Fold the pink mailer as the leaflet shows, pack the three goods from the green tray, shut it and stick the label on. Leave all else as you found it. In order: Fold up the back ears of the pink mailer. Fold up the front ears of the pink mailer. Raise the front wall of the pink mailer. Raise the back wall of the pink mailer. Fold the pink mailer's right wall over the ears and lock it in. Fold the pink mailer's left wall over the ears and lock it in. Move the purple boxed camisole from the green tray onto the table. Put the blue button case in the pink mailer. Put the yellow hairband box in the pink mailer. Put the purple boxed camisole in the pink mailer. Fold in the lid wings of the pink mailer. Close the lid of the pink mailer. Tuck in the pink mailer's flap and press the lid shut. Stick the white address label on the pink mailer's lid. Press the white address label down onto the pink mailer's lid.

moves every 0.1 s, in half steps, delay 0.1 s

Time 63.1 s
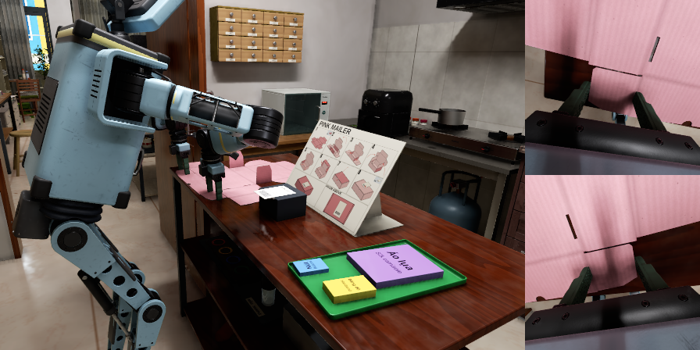C518 R458623553506600508551504414071e500548489 L417623621510600501551496414071e347554661

R499496510494500494500 L507498493510498505500
R497492509491500494500 L507494493510498505500
R495490510492500495500 L506492494508500505500
R495482510500500500500 L506486491
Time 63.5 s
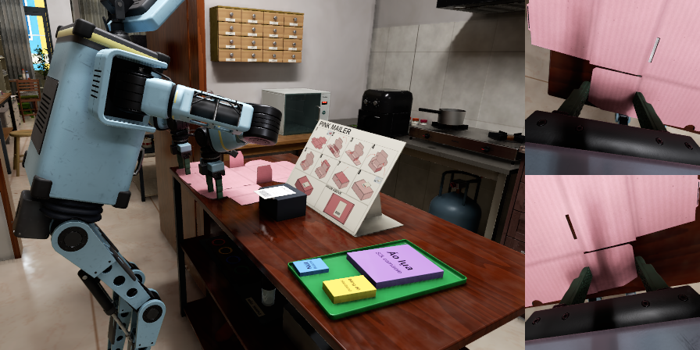C518 R458622554511599500551495414071e499547495 L417622621505599509552505415071e352554660

R493476512508500505500 L507480488495502496500
R492474513514498507500 L507474486486502493500
R490472514519498511500 L508472483481502489500
R489470516522498512500 L510472482479502485500
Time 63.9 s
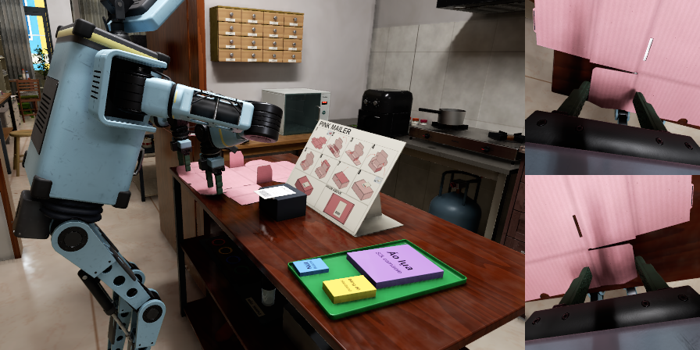C518 R458617555507600506552502414072e500545491 L418617620508600504552499414072e350551661

R488472518523498514500e506490465 L510474482479502485500
R490482514 L508484483484502489500
hold
R494502509505500504500
